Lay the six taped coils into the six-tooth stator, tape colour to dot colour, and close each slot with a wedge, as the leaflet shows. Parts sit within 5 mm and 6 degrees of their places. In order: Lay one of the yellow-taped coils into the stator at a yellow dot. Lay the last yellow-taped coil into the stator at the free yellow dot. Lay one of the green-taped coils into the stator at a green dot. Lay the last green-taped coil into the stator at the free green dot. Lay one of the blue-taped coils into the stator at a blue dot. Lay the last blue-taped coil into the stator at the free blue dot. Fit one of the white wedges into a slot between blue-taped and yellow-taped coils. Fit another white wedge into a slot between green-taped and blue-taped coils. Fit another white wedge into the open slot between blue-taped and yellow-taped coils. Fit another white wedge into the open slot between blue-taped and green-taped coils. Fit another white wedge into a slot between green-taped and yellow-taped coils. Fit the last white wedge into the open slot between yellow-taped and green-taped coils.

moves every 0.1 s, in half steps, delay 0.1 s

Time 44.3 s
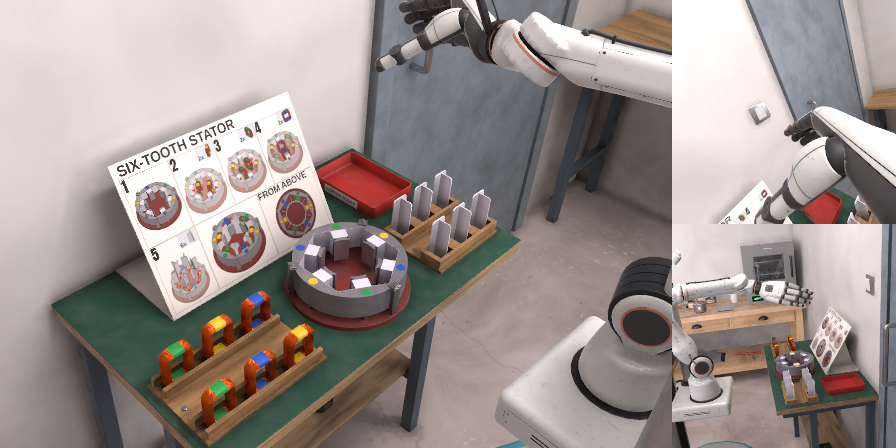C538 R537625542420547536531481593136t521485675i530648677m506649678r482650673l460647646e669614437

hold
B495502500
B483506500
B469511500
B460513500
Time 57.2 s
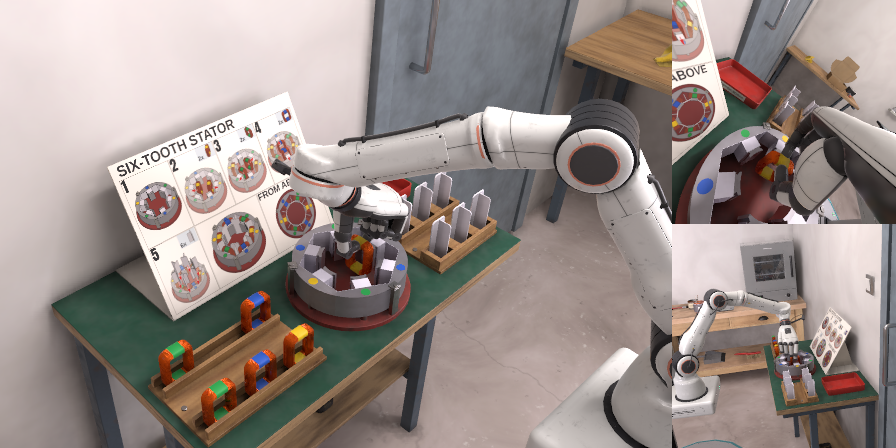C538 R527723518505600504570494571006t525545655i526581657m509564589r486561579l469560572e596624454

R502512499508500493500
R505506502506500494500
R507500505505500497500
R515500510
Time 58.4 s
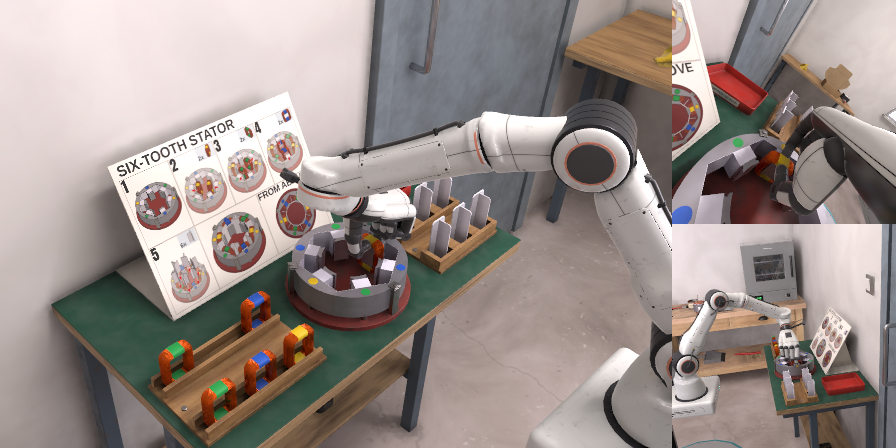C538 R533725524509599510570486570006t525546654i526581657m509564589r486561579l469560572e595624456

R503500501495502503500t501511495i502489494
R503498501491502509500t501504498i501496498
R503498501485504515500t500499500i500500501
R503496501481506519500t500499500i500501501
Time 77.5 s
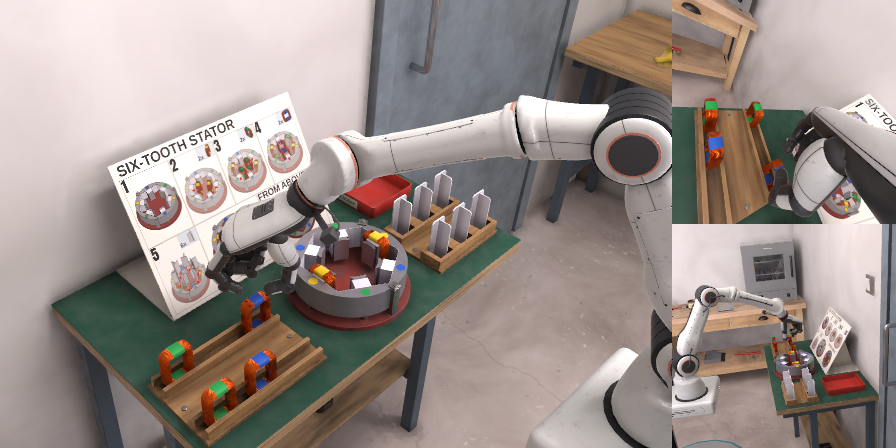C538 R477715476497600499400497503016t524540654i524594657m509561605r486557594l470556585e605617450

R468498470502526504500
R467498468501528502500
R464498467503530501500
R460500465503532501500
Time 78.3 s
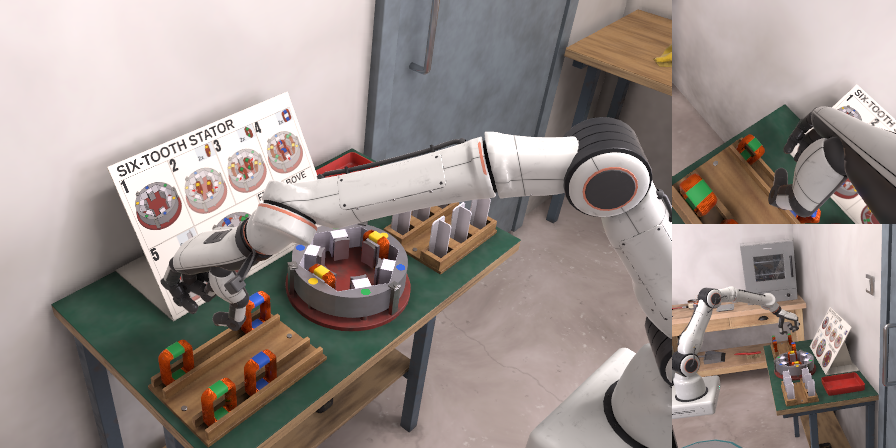C538 R459715460497600501414497551016t524540654i524594657m509561605r486557594l470556585e592624440

R459498463503534501500
R480498479503518501500
R496500493
hold
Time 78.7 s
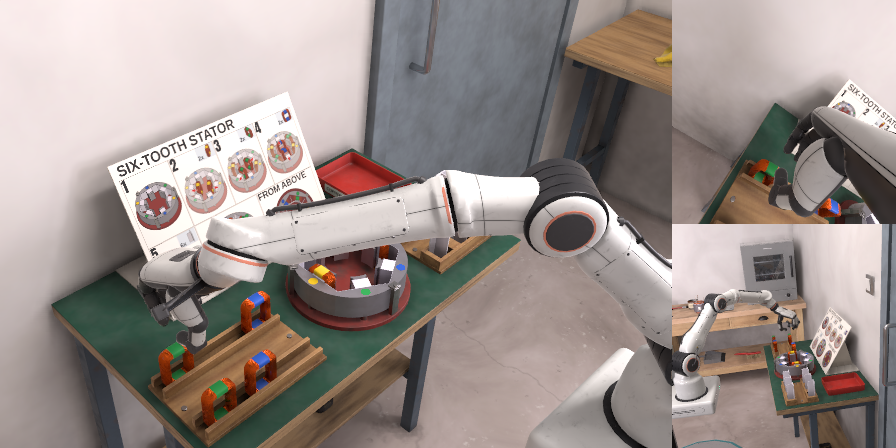C538 R449715452496600503431496572016t524540654i524594657m509561605r486557594l470556585e581635434

hold
R503512501
R503526501
R503534501
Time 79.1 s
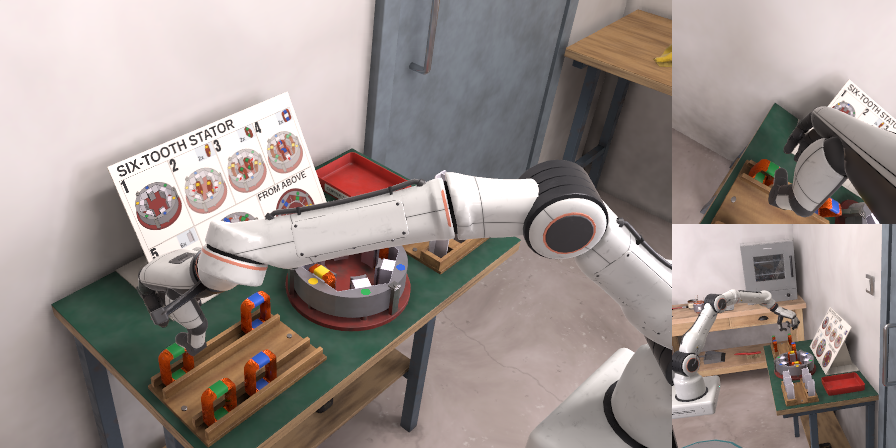C538 R449716452496600503430495572016t524540654i524594657m509561605r486557594l470556585e580635434

R502530499
R504528498
R504526500
R504514500
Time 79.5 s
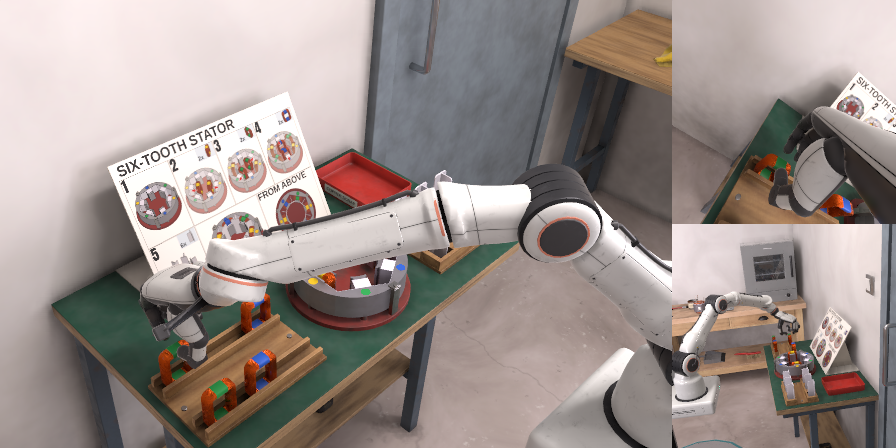C538 R449724452496600503430495572016t524540654i524594657m509561605r486557594l470556585e579636433

hold
hold
hold
Rt500502500i500497500
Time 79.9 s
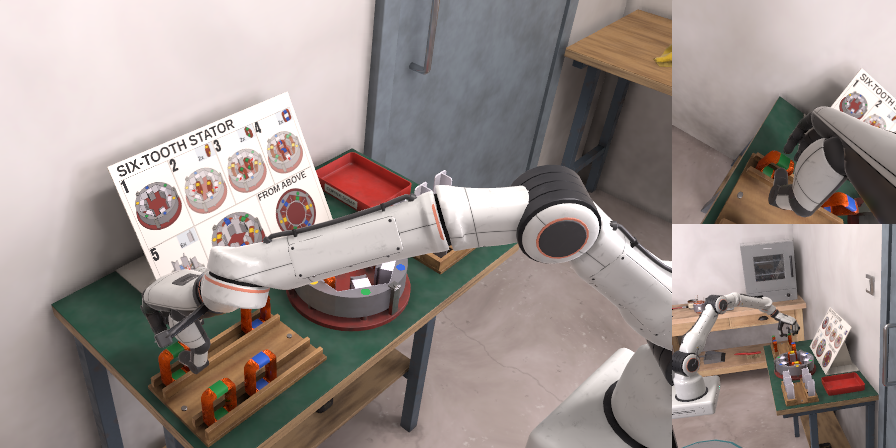C538 R449726452496600503430495572016t524540654i524594657m509561605r486557594l470556585e579637433

Rt500505500i500495500
Ri500495500
Ri501495500
Ri501495500
Rt501502500i501495500
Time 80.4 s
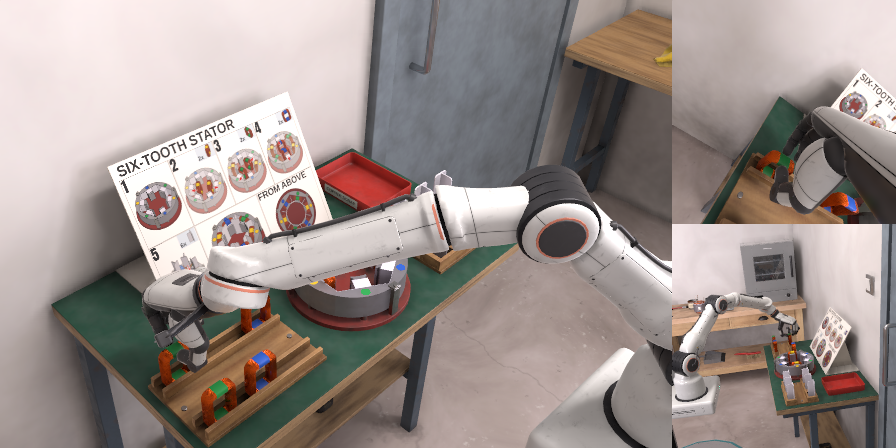C538 R449726452496600503430495572009t524544655i525588657m509561605r486557594l470556585e579637433

Rt500503500i500495500
Rt500499500i500499499
Rt501505498i501495497m500501498r500501498l500500498
Rt501511495i502490494m500500495r500500496l501500496
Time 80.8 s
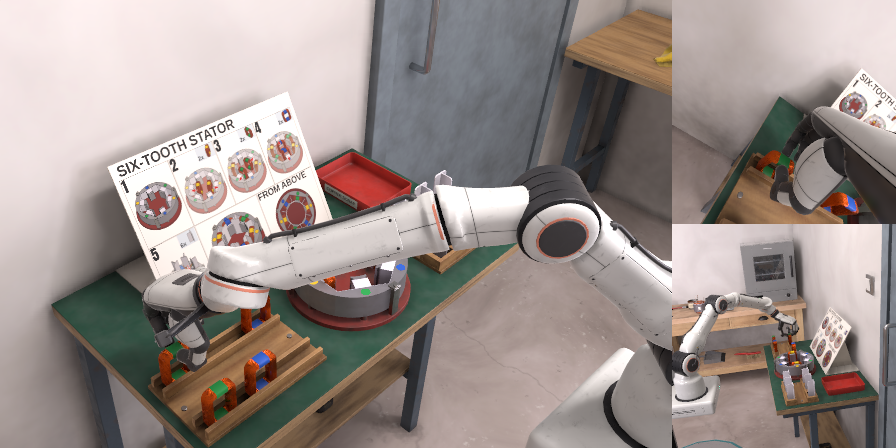C538 R449726452496600503430495572007t524545655i525584657m509561605r486557594l470556585e579636433

Rt502515494i503487493r500500496
Rm500500495r500500496l501501496
R502490499t502514494i502486493m500500495r500500496l501501496
R502468499r500500496
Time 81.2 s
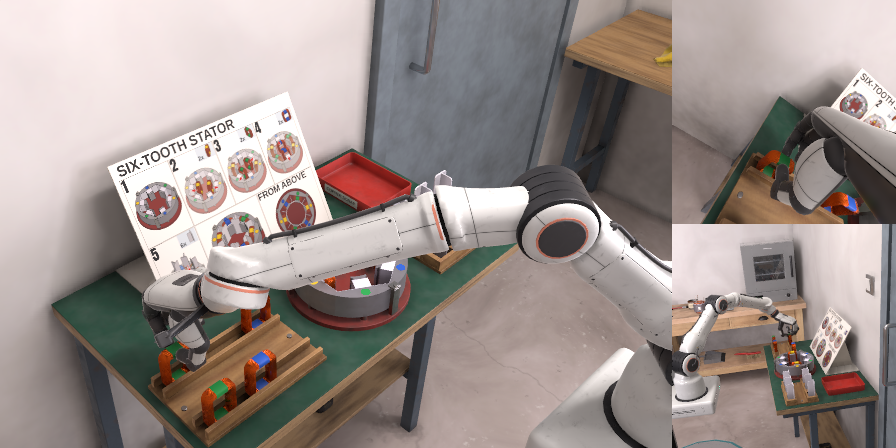C538 R449726452496600503430495572004t524547654i527583656m509562600r486557590l470556580e579637433

R502442499m500500496r500501496l500501497
R503422501m500500496r499501496l500501497
R506414503
R523416517500504500500m500501496r499501496l500501497
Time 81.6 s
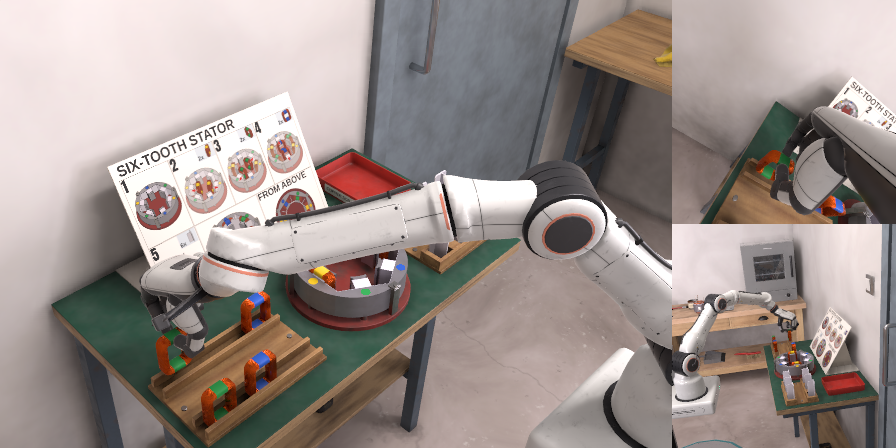C538 R449716452496600503430495572004t525547654i526583656m509562594r486558584l470558576e581634433

R545430533499508498500
R565458549499512498500
R579486557500516500500i503486494m500501498r500502499l500501499
R585500561500518500500
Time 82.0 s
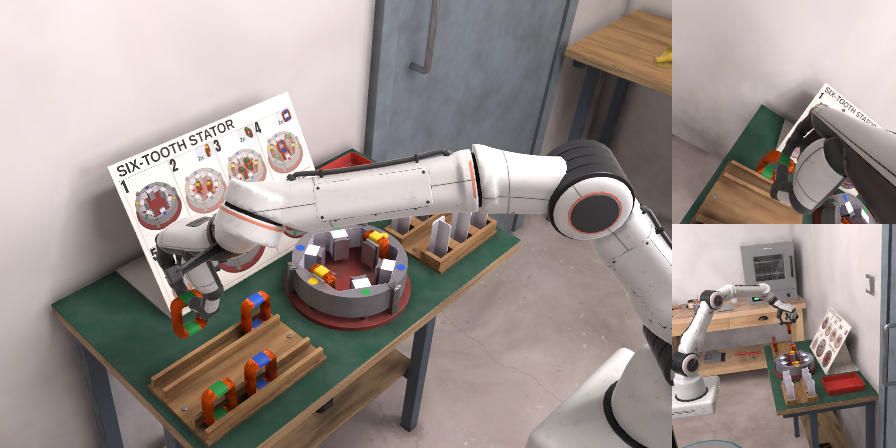C538 R458702459496600503435495576005t525547654i526583656m509563590r486558581l469559573e589627436

R586500563499518498500
R587500564501518497500i502486493r500502499
R587500564501518497500
R586500563501518497500
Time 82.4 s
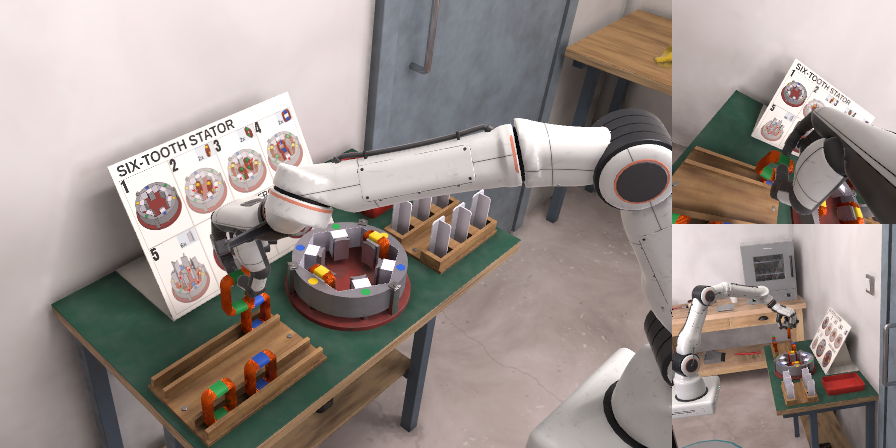C538 R476702473496600503445495584005t525547654i527583657m509564589r486560580l469559572e602618439

R586500563501518497500
R589502563501518497500
R587502564501518497500
R586500563501518497500
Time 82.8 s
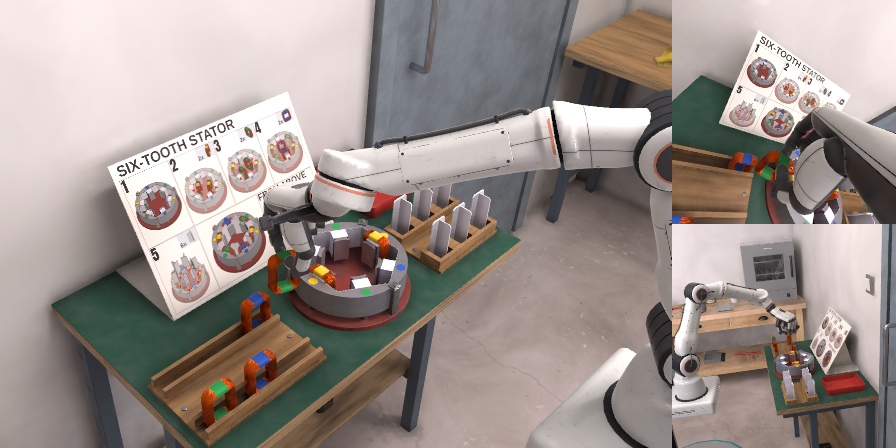C538 R495703487497600504457495590005t525547654i526583657m509564589r486561579l469559572e614612441

R587500564501518497500
R587500564502518499500
R580502559502518499500
R567500548501514497500
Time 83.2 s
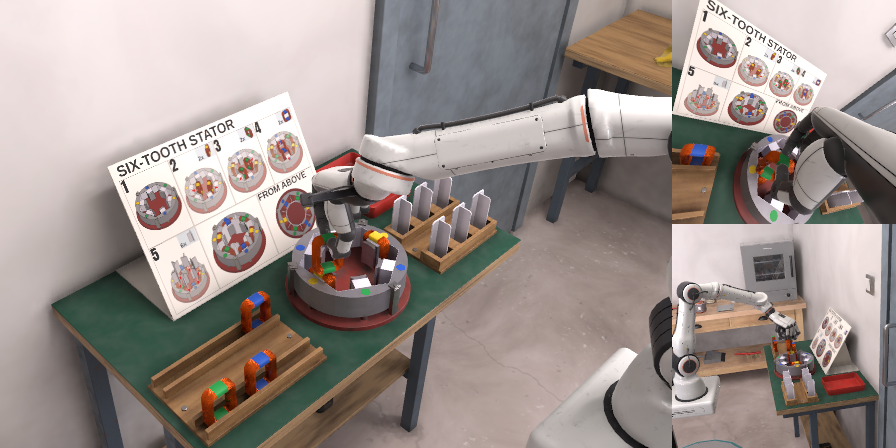C538 R513704501497600504469495595005t525547654i526583657m509564589r486561579l469559572e625609442

R546498534501510497500
R526498518
hold
hold
